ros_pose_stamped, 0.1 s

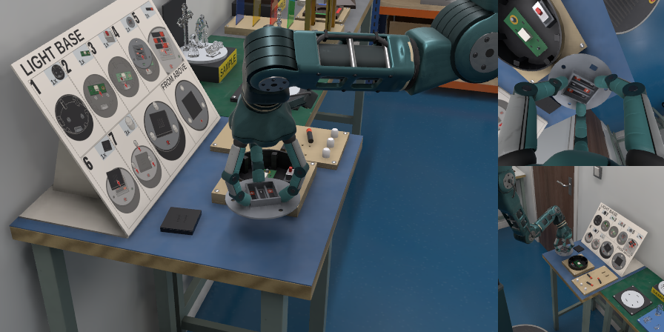R 457 -3 894, -1 1 -100, -15 99 1, 49, tips 0 -32 152, 29 17 152, -28 16 152. Base. Camera 485 823 1424, -1 -86 -51, -100 1 0
pose: {position: {x: 0.4566, y: -0.0030, z: 0.8944}, orientation: {x: 0.075, y: -0.997, z: -0.003, w: 0.007}}
gripper: {position: 0.0486}
thumb: {thumb_x: 0.0000, thumb_y: -0.0321, thumb_z: 0.1517}
index: {index_x: 0.0286, index_y: 0.0165, index_z: 0.1519}
middle: {middle_x: -0.0283, middle_y: 0.0163, middle_z: 0.1519}
base: {forward: 0.0000, left: 0.0000, turn_left: 0.000}

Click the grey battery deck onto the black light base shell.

pose: {position: {x: 0.4521, y: -0.0570, z: 0.9081}, orientation: {x: -0.027, y: -0.999, z: -0.004, w: 0.020}}
gripper: {position: 0.0336}
thumb: {thumb_x: 0.0000, thumb_y: -0.0213, thumb_z: 0.1485}
index: {index_x: 0.0122, index_y: 0.0074, index_z: 0.1461}
middle: {middle_x: -0.0118, middle_y: 0.0072, middle_z: 0.1460}
base: {forward: -0.0001, left: 0.0000, turn_left: 0.000}
